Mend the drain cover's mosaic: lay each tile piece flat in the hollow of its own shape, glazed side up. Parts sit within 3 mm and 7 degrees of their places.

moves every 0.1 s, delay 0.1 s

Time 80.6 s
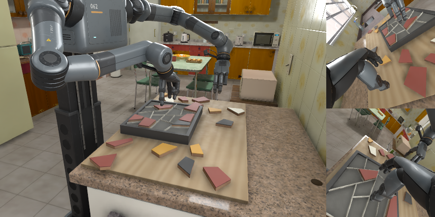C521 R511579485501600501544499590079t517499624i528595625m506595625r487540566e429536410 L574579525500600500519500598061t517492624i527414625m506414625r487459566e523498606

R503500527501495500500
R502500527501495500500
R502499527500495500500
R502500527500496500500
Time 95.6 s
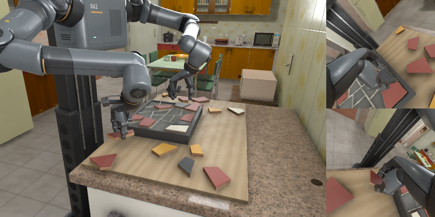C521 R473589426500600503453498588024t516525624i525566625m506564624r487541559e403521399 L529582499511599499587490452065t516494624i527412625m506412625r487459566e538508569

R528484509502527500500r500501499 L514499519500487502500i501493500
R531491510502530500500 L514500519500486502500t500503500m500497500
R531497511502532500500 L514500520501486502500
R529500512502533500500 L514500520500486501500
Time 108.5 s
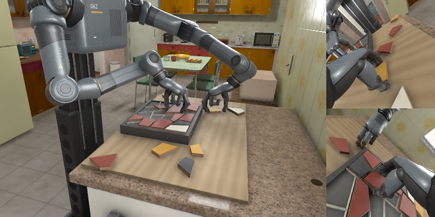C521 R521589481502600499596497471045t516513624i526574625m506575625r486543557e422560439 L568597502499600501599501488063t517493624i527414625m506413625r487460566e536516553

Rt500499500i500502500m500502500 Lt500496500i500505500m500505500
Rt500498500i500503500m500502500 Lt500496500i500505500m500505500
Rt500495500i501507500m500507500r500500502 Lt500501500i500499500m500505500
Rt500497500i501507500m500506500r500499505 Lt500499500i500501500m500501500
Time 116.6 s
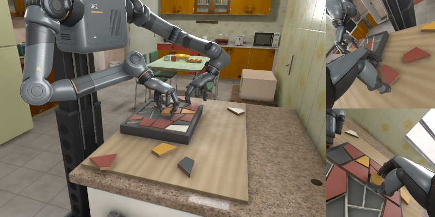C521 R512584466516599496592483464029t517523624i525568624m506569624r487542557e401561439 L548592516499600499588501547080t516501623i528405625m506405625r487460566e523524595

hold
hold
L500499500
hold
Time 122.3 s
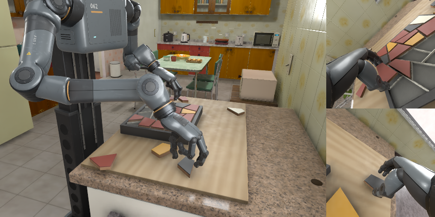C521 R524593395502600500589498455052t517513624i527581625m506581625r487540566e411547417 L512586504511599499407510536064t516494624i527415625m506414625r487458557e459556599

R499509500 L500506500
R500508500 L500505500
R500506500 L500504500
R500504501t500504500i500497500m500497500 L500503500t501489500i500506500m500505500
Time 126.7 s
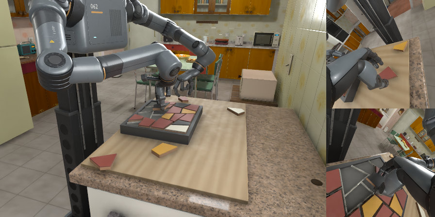C521 R506585481505599508485493599038t517519624i526572624m506575625r487542557e431537412 L535592541498600499594502533048t517485623i526421625m506421624r487460567e512515613

hold
hold
R501501499497498502500 L501502501
R501502498495496504500 L501504501
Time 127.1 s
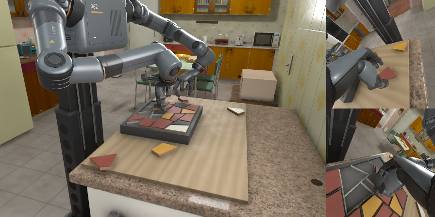C521 R506584481505600508485493599038t517519624i526572624m506575625r487542557e431537412 L534592541498600500594502533048t517485623i526421625m506421624r487460567e512515613

R501503498496497503500t500513497m500491497r500501499 L501507501
R500504499 L501509500
R500504500 L500508499
R500503500 L499507499
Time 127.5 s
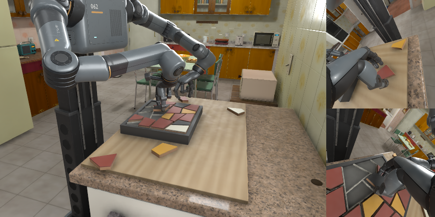C521 R506586480501600503481497598038t517519623i526572624m506574624r486543556e435536413 L535596541498600500594502533048t517485623i526421625m506421624r487460567e512517613

R499502500 L499505500
R499502500t500510499i500496500m500494499 L500503500t500497500i500503500m500503500
Rt500504500i500499500m500498500 L500502500t500495500i500505500m500505500
Rt500499500i500501500m500501500 Lt500495500i500505500m500505500
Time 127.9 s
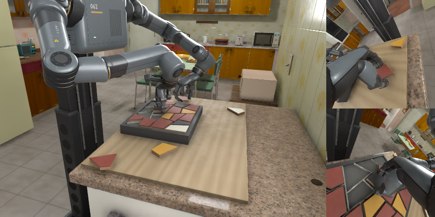C521 R506587480502600503481497598039t516518623i526572625m506574624r486543556e435537413 L535598541498600500594502533045t517484623i526422625m506423624r487460567e512518612

Rt500499500m500501500 Lt500496500i499506500m500505500
R500499500t500498500i500502500m500502500 Lt500496500i499506500m500505500
Rt500498500i500503500m500502500 Lt500496500i499506500m500505500
Rt500496500i501507500m500505500r500498504 Lt500501500i500501500m500505500
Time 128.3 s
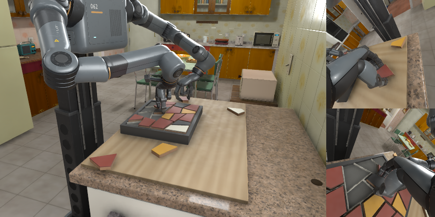C521 R506587480502600503481497598042t516516624i526574624m506576625r486543556e435537413 L535598541498600500594502533035t517480624i526428625m506429625r487460567e512518612

Rr500497506 Lt500498500i500503500m500501500
Rt501498500r500498508 Lt501492499i500505499m500502499r500500498
Ri500502500 Lt501486497i499507498m500503498r500500497
Rr500500504 L500499500t501485497m500505498
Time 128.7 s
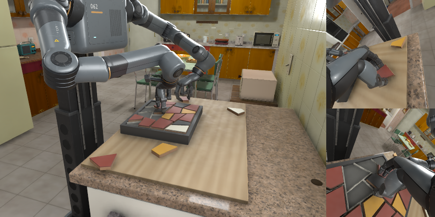C521 R506587480501600503481497598051t517513624i527580624m506581625r487540564e435537413 L535598541498600500594502533033t517480624i526430625m506431624r487460565e512518612

R500496500r500500503 L500495500t501485497i499508498m500506498r500500497
R499491499 L499490500i499509498r500500497
R496487493 L498483497r500500497
R492486485t500497500i500503500m500502500 L496477492500502499500r500500497
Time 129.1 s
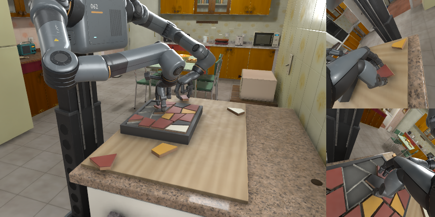C521 R506585480501600503481497598051t517513624i527580624m506581625r487540567e435536413 L535595541498600500594502533033t516479623i526430625m506431624r487460562e512517612

R486490473500499500500t500492500i501508500m500508500 L491474481501504499500
R481494462t500492500i501508500m500508500 L486475471501506499500r500499497
R477497453t500494500 L482478460501508498500
R474499449500499501500 L478483452501510497500
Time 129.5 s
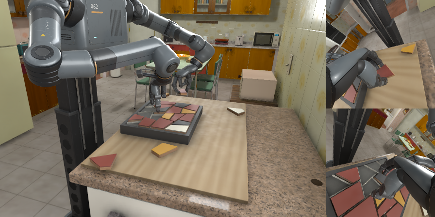C521 R499581467502600503481497598066t517506624i527588625m506588625r487540567e427533407 L530584531500600501597500526033t516479623i526430625m506431624r487459559e515515611

R473500447 L476490448501511497500t502486497r500499498
R473500446500499501500 L476497447501511497500
R474500446 L476500447500511497500
R474500447499499501500 L476500448500511497500
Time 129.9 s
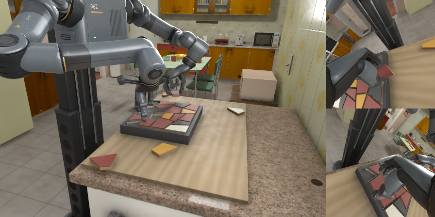C521 R486581440502600503480497598068t517504624i527589624m506589625r487540567e408523400 L518581506505600502600495507033t516479623i526430625m506431624r486458556e524528589

R473502447499498500500 L475499448500511497500
R473505447 L475499448500511497500
R474511447500499501500e483485497 L476500448500511497500
R474516448 L476500449500511497500
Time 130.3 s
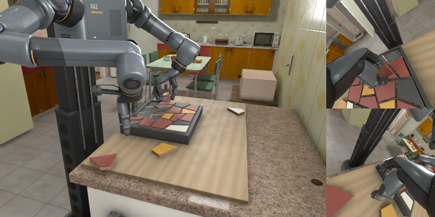C521 R476582420502600503478498597068t517504624i527589624m506589625r487540567e399518398 L509581486510600502599491492033t516479623i526430625m506431624r486458556e527533571

R478519454499499501500 L479504456499509498500
R482519463 L483508465499507498500
R487515476 L488509477499505498500
R492509487 L493507486499503499500
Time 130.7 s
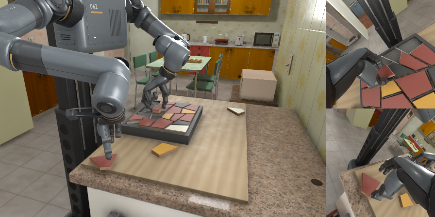C521 R467591401501600503477498597068t517504624i527589624m506589625r487540567e395515398 L500583468514599501597487479033t516479623i526430625m506431624r486458556e526534548

R496504494 L497504495499502500500
L500501500
hold
hold
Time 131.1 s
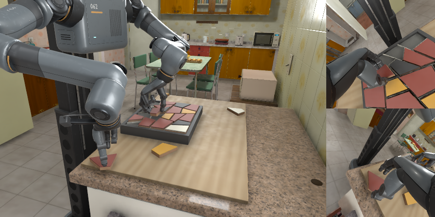C521 R465593398501600502477498597068t517504624i527589624m506589625r487540567e395516398 L499585465514599500596486476033t516479623i526430625m506431624r486458556e525535543

R501502500 L499501500500499501500
R500505500 L499502500500498501500
R500507500 L499504501
R500509501 L500505501
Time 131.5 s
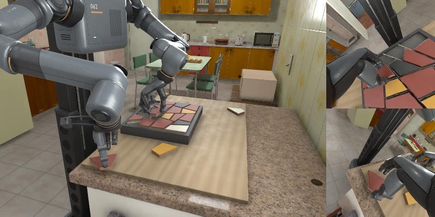C521 R465594398501600502477498597068t517504624i527589624m506589625r487540567e395517398 L499586465513599501597487478033t516479623i526430625m506431624r486458556e524535544

R500509501 L500506500
R500508500 L500505500
R500505500 L500503500
R500503500t500503500i500496500m500497500 L500502500t502489498i499507499m500504499
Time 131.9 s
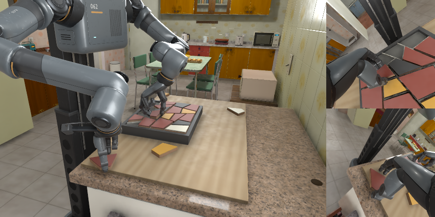C521 R465598398500600502477498597068t517504624i527589624m506589625r487540567e396519399 L499588466513599501597487478033t516479623i526430625m506431624r486458556e524536544

Rt500505500i499494500m500495500 Lt501496500i500502500m500502500
Rt500505500m500495500 Lt500501500i500499500m500499500
Rt500505500i499494500m500495500 Li500499500m500499500
Rt500504500i499495500m500495500 Lt500502500i500498500m500498500
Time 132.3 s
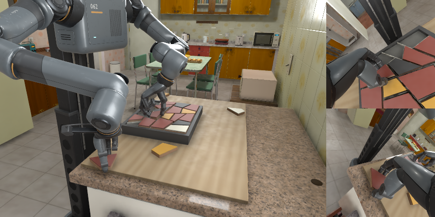C521 R465598398501600502477498597059t517509624i527583624m506584625r487540567e396519399 L499589466513599501597487478035t517481624i526428625m506430625r486458556e524536544

Rt500504500i500495500m500495500 Lt500502500i500498500m500497500
Rt500501500i500499500m500499500 Lt500505500i501494500m500493500r500501503
Rt500506500i500498500m500498499r500500499 Lt500503500r500501505
Rt500512499i500496500m500496499r500500497 Lr500500506
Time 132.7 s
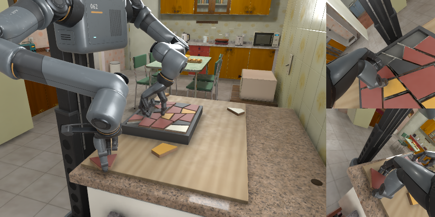C521 R465598398501600502477498597055t517510624i527580625m506582625r487540567e396519399 L499589466513599500597487478043t517484624i526424625m506424625r487458558e524536544

Rt501514499i500494500m500494499 Lr500501506
Rr500500497 L500499500m500499500r500501505
R500496500t501514499i499492499m500492499r500500497 L500496500
R501490501r500500497 L500491501r500500502
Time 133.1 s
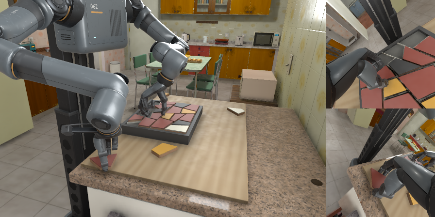C521 R465598398500600502477498597053t517512624i527580625m506582625r487540563e396519399 L499588466513599501597487478047t517485624i526422625m506422625r487460565e524536544

R503482502500502500500r500500497 L503483503500496500500
R506477504500505500500 L506475507500492501500t500502500i500498500m500498500
R512474509500511500500r500501497 L511471512500487501500t500508500i501492500m500492500
R520473514500517500500 L515469516500481501500t500513500i501487500m500487500
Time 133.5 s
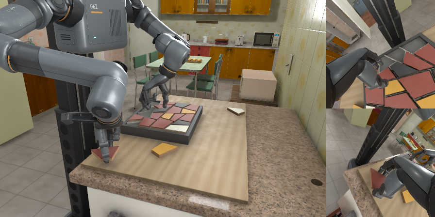C521 R467590400501600502482498598052t517511624i526579625m506581625r487540560e395516398 L501580467512599501598488486049t517486624i526421625m506420625r487460566e526534547

R526477520501523500500e497491498 L519469520500476502500t500514500i501486500m500486500
R529483526501528500500r500501499 L521470522500473502500
R528490529501530500500 L521474523499471502500
R525496531501531499500 L521479523499471502500
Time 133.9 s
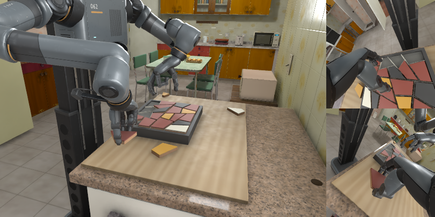C521 R479581409501600503519497598052t517511624i526579625m506581625r487542558e393513398 L509566476509599505597490524078t516500624i528406625m506406625r487460566e528532561

R521500533501532499500r500501499 L521487523499472502500
R519501535501532499500 L521494523499472501500
R516501537501531499500 L521498523499472501500
R513501538500531499500 L521500522499472501500e487493541
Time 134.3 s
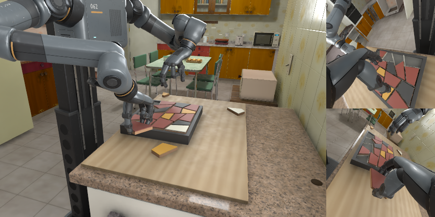C521 R488581423502600503562496578052t517511624i526579625m506581625r486543557e389512399 L518561486504600505578493563080t516501624i528405625m506405625r487460566e526531580

R509502540500530498500 L520500522499473501500
R506501542501529498500 L520500522499474500500
R503501544501528498500e486546524 L519500521498474500500
R500501546500529498500 L519500521498474500500
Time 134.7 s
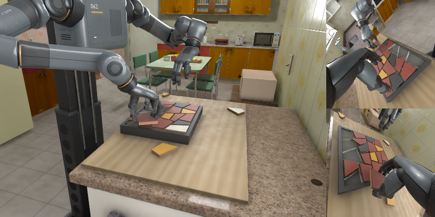C521 R492581441504600504590495544052t517511624i526579625m506581625r486543557e384517402 L528561495501600504546496589080t516501624i528405625m506405625r487460566e520528597

R498500548499530497500 L519500522498473500500
R496500550499531497500 L520500522498473499500
R494502547500529498500 L518500520499475499500
R492505541500524499500 L516500517499479500500
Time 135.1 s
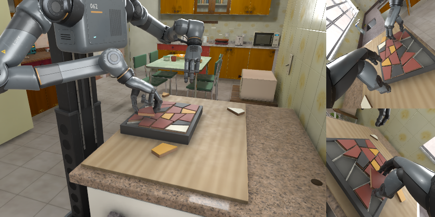C521 R491581461508600502600492500052t517511624i526579625m506581625r486543557e380544421 L536561504500600501506499600080t516501624i528405625m506405625r487460566e510525610

R493508531499517499500 L512500512499485499500
R495508520499511499500 L507500507500490499500
R497506509500505500500 L503500502500495500500
L501500500
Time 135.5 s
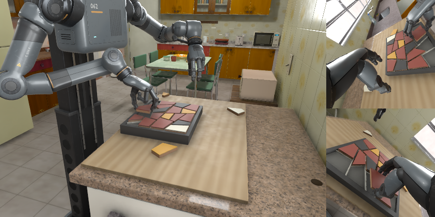C521 R489584472509600499597491476052t517511624i526579625m506581625r486543557e380556441 L541561509500600500485500599080t516501624i528405625m506405625r487460566e504523616

R500500500
hold
hold
R499501499503499497500
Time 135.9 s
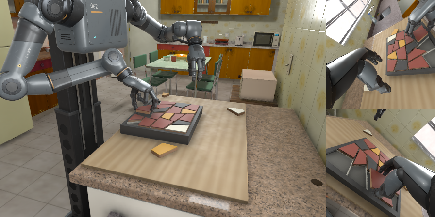C521 R489584472509600499597491476052t517511624i526579625m506581625r486543557e380556441 L541561509500600500485500599080t516501624i528405625m506405625r487460566e504523616

R498502497508499494500
R497503497508499494500
R498503498
R499504500
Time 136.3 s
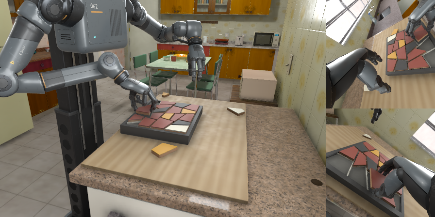C521 R488585472516598508596486477052t517511624i526579625m506581625r486543557e374553440 L541561509500600500485500599080t516501624i528405625m506405625r487460566e504523616

R500504501
hold
R500501500t502513499i500494500m500494499
R500501499t501506500i500497500m500497500
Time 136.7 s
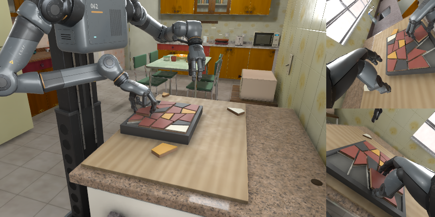C521 R488587472516598508596486477052t517511624i526579625m506581625r486543557e373552440 L541561510500600500485500599080t516501624i528405625m506405625r487460566e504523616

Rt500499500i500501500m500501500
hold
Rt500499500i500502500m500502500
Rt500498500i500502500m500502500
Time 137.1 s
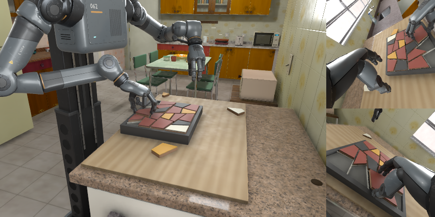C521 R488587472516598508596486477055t517510624i527580625m506582625r486543557e373552440 L541561509500600500485500599080t516501624i528405625m506405625r487460566e504523616

Rt500495500i501507500m500506500r500498504
Rt500496500r500498506
Rt500498500r500498507
Rr500500506
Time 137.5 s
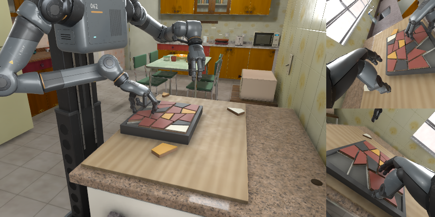C521 R488587472516598508596486477065t517506624i527587625m506587625r487541561e373552440 L541561509500600500485500599080t516501624i528405625m506405625r487460566e504523616

Rr500500504
R500497500
R500493500
R503489498r500500501e506501494
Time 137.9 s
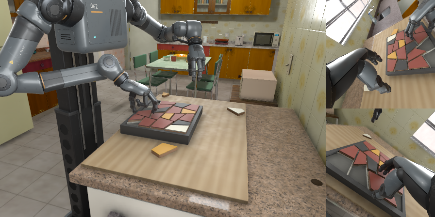C521 R488586472516598508596486477066t517506624i527587625m506588625r487540566e373552440 L541561509500600500485500599080t516501624i528405625m506405625r487460566e504523616

R508486495
R518488489
R529492483
R527496484
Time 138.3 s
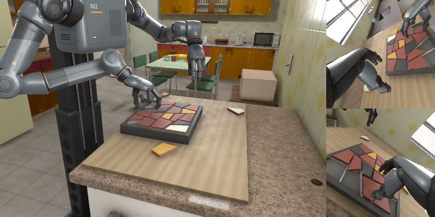C521 R494581468516598508596486477066t517506624i527587625m506588625r487540567e378554437 L541561509500600500485500599080t516501624i528405625m506405625r487460566e504524616

R515499491
R495500503
R476500514
R470499518
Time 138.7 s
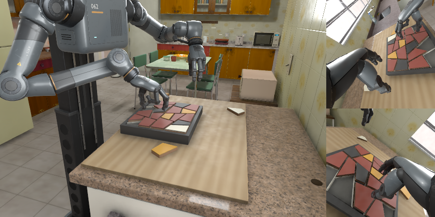C521 R497581467516598508596486477066t517506624i527587625m506588625r487540567e384555435 L541561509500600500485500599080t516501624i528405625m506405625r487460566e504524616

R475499515
R486500509e488495501
R496501503e496497498
hold
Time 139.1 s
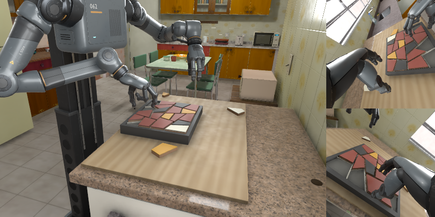C521 R488580472516598507596486477066t517506624i527587625m506588625r487540567e375553438 L541561510500600500485500599080t516501624i528405625m506405625r487460566e504524616

hold
R504500502500500501500i500499500m500499500
R510500505499499502500t500506500i499494500m500493500
R520500509497499505500t500511500i499488500m500488500
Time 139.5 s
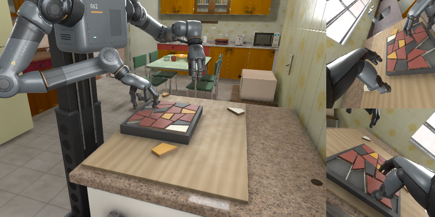C521 R489581472515599508596487477065t517506624i527587625m506588625r487540567e376553438 L541561509500600500485500599080t516501624i528405625m506405625r487460566e504524616

R529501512497499507500t500511500i499488500m500488500
R533503514497498507500t500510500i499488500m500488500
R532505514496498507500t500509500i499488500m500487500
R523506511497499505500t500510500i499487500m500487500
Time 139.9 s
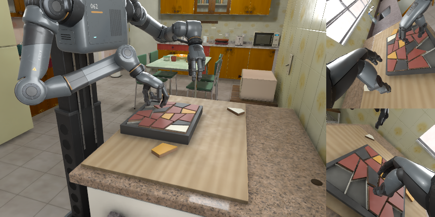C521 R501582478505600503598496480037t517518624i526572625m506572625r487540567e395561441 L541561509500600500485500599080t516501624i528405625m506405625r487460566e504524616

R513506506498499503500t500510500i499488500m500488500
R504504502t500511500i499494500m500494500
Rt500502499i500498499m500498499
Rt500506498i500495498m500495498r500500499
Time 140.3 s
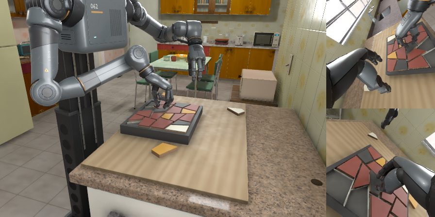C521 R506584480501600500598499481013t517530624i525559625m506560625r487540567e405563444 L541561510500600500485500599080t516501624i528405625m506405625r487460566e504524616

Rt500504500i500499500m500499500r500499500
Rt500503500i500499500m500499500r500500499
R500501500t501506498i500498499m500498499r500500498
R500502500t500501500i500501500m500501500r500500501
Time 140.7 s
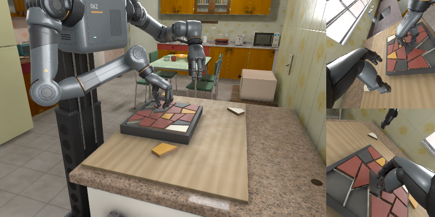C521 R506584480501600500598499481007t517534623i524557624m506558624r487540566e405563444 L541561509500600500485500599080t516501624i528405625m506405625r487460566e504524616

R500503500t500502500i500500501m500499500r500500501
R500503500t500505499i500498500m500498499r500500499
R500503500t501511497i500494498m500495498r500500497
R500503500t500498501i500501500m500502501r500500501
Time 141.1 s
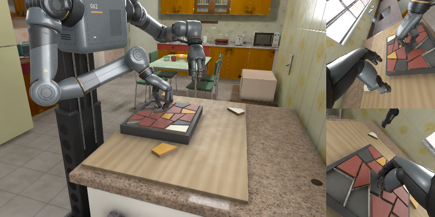C521 R506585480501600500598499481000t517539622i524556624m506556623r487540566e405563444 L541561509500600500485500599080t516501624i528405625m506405625r487460566e504524616

R500503500r500500502
R500502500
R499502500
R500503499i500502500
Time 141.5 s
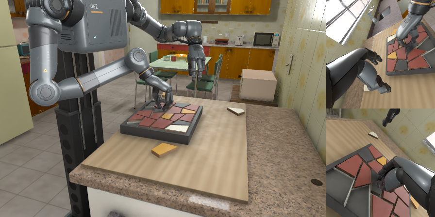C521 R507586480501600500598499481005t517536623i524557624m506557624r487540567e405563444 L541561509500600500485500599080t516501624i528405625m506405625r487460566e504524616

R500500500i500502501
Ri500503501
hold
hold
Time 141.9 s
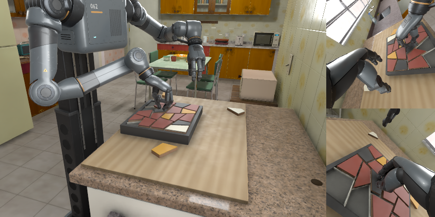C521 R506586480501600500598499481006t517536624i524557624m506558625r487540567e404563444 L541561509500600500485500599080t516501624i528405625m506405625r487460566e504524616

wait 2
Ri500502501
hold
R500501499
hold
R499502500
R499502500500501500500i500503501
R498502499
Ri500502500
